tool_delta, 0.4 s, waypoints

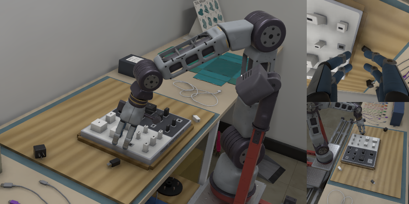R -23 695 1084, -23 97 5, -19 0 -98, 30, tips 18 -23 147, 18 23 147, -18 23 147, -18 -23 147. Base. Camera 789, 5 45 89, 99 -11 0

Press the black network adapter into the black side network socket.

R491527516478493422501m500500500r500500500 B500500500
